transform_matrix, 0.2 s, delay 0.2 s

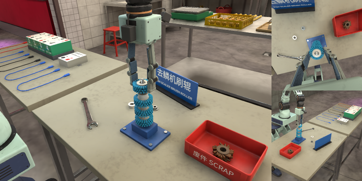R 413 -223 197, 0 0 -100, 0 -100 0, 56. Base. Camera 27 -593 468, 60 63 -49, 70 -72 -6
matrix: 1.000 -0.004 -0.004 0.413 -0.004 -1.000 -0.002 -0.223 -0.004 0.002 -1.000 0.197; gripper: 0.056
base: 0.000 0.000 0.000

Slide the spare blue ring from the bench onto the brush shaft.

matrix: 1.000 -0.004 -0.002 0.413 -0.004 -1.000 -0.003 -0.223 -0.002 0.003 -1.000 0.184; gripper: 0.071
